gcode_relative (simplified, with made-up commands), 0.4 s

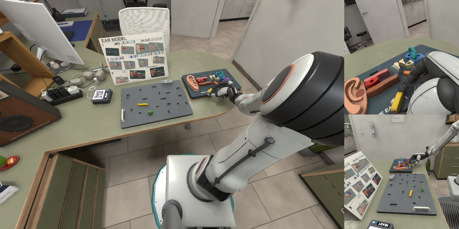R 583 -112 44, 46 62 -63, 83 -55 5, 25, tips 22 35 176, 22 101 178, 9 61 97, -14 57 87, -30 57 78. Camera 12 156 602, 56 0 -83, 0 -100 0

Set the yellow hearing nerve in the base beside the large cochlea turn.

G91 G1 X0.2 Y0.7 Z8.0 A-0.5 B1.0 C0.0 S9.7
M100 (middle) 0.0 0.2 -3.7
M100 (ring) 0.2 0.9 -4.6
M100 (little) -0.6 0.9 -2.5
